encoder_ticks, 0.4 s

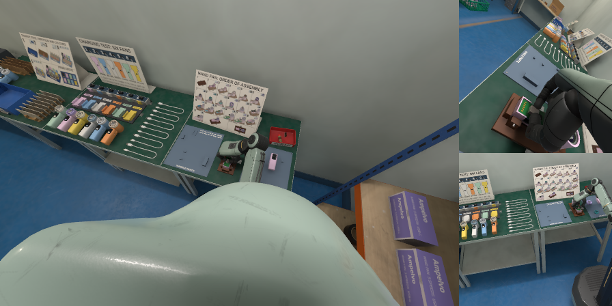R joints -4 6 102 39 -99 -75, 485 164 845, 3 4 -100, 3 100 4, 2, tips 22 41 128, 25 69 130, 8 54 76, -13 52 68. Torso joints 686. Base. Head 19 60. Camera 93 22 1649, 47 16 -87, 32 -95 0
1998,2116,3211,2496,921,1198,2,22,41,128,25,69,130,8,54,76,-13,52,68,686,0,0,2048,2261,2731

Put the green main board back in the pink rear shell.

1997,2116,3211,2496,922,1199,5,22,38,129,24,71,130,8,53,77,-13,52,68,686,0,0,2048,2259,2731
